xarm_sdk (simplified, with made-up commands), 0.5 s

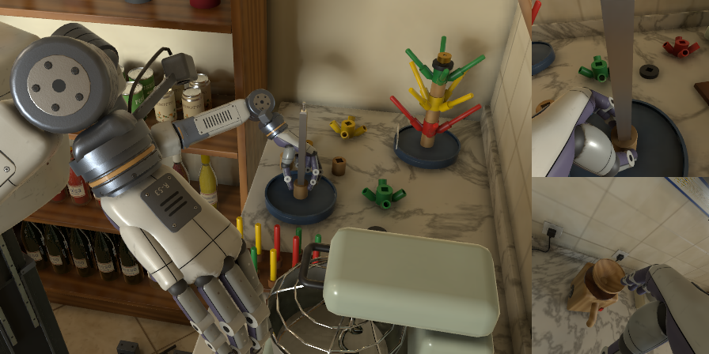R 619 -87 555, 0 0 -100, 100 0 0, 96, tips 15 -12 123, 21 106 124, 4 106 125, -13 107 122, -28 104 102. L 288 612 54, 31 -45 -84, -82 -57 0, 30, tips 16 -24 124, 24 -68 125, 6 -69 125, -10 -42 56, -22 -41 51. Base. Camera 859 -326 969, -45 63 -63, 82 58 -1
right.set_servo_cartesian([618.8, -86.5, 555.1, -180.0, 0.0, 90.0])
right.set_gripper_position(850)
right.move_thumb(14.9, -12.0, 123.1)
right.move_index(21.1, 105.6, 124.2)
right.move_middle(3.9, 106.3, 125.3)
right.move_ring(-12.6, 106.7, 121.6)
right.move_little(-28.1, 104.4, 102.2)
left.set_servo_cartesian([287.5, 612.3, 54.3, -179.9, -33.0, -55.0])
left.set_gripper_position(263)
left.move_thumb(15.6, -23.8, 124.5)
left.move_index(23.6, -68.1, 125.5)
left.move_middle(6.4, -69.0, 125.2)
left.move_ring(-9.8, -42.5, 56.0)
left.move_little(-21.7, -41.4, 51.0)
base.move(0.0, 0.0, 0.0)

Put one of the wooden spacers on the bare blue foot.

left.set_servo_cartesian([290.0, 643.3, 93.0, -179.8, -33.2, -54.8])
left.set_gripper_position(526)
left.move_thumb(15.4, -8.3, 124.5)
left.move_index(23.8, -84.7, 125.5)
left.move_middle(6.4, -83.6, 125.3)
left.move_ring(-9.7, -41.2, 59.7)
left.move_little(-21.7, -40.8, 53.9)
base.move(0.0, -0.1, 0.0)
